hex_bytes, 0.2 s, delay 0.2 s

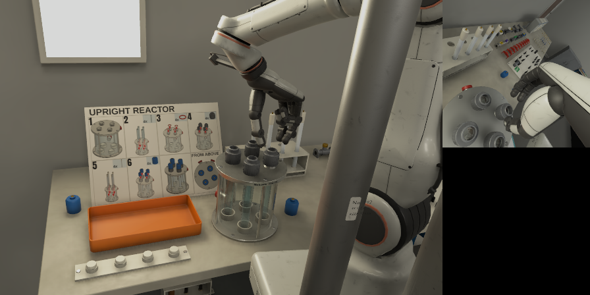R 161 371 878, 8 99 -13, 85 0 52, 50, tips 21 31 176, 33 102 178, 9 102 178, -14 58 93, -31 56 84. Base. Camera 642, 3 42 91, 100 -7 0

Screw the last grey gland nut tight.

7F17FC8AA80286B6CEA3C800800800800800800800800800800800800800800800800800800
